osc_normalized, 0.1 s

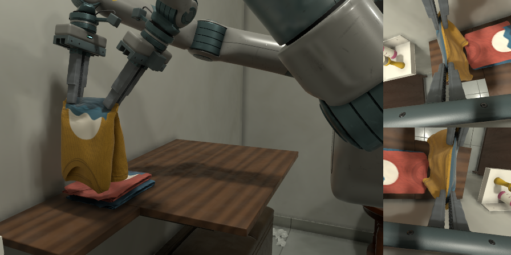R 720 73 293, 3 24 -97, 3 97 24, 8. L 608 75 289, 57 19 -80, -2 -97 -24, 6. Base. Camera 87 738 403, 42 -88 -21, -90 -43 -1

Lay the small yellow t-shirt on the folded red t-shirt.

[0.038, 0.020, -0.015, 0.006, 0.000, 0.006, 0.91, 0.040, 0.016, -0.009, 0.007, -0.001, 0.013, 0.92, 0.000, 0.000, 0.000]
